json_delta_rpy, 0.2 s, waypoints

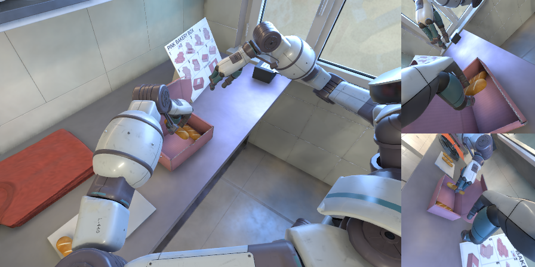R 726 -102 202, 37 3 -93, 25 96 13, 22, tips 22 29 153, 23 87 155, 8 54 93. L 717 133 120, 22 1 -98, -8 100 0, 17, tips 22 -31 153, 23 -81 154, 9 -55 78. Camera 237 505 738, 47 -49 -73, -69 -72 4

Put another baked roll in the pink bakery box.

{"right": {"position": {"x": -0.1, "y": 0.8, "z": 0.4}, "rotation": {"roll": 0.1, "pitch": 0.0, "yaw": 0.0}, "thumb": {"thumb_x": 0.1, "thumb_y": -0.1, "thumb_z": 0.0}, "index": {"index_x": -0.4, "index_y": 0.0, "index_z": -0.2}, "middle": {"middle_x": -0.1, "middle_y": 0.1, "middle_z": 0.5}}, "left": {"position": {"x": 4.5, "y": -16.6, "z": -46.0}, "rotation": {"roll": -0.1, "pitch": -0.6, "yaw": -0.2}, "grip": 0.02, "thumb": {"thumb_x": 1.1, "thumb_y": -7.4, "thumb_z": -2.0}, "index": {"index_x": 1.0, "index_y": 7.6, "index_z": -1.8}, "middle": {"middle_x": 0.0, "middle_y": 0.0, "middle_z": -0.1}}}
